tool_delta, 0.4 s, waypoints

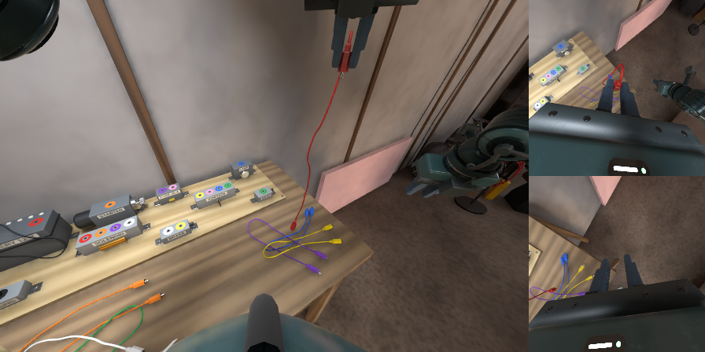R 383 298 321, 11 91 41, 97 0 -26, 26. L 121 21 316, 23 81 53, 93 -1 -38, 13. Base. Head 0 38. Camera 512, 0 62 79, 100 0 0

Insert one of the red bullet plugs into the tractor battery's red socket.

R500499500 L510503492500505500487 B500500500 E503499
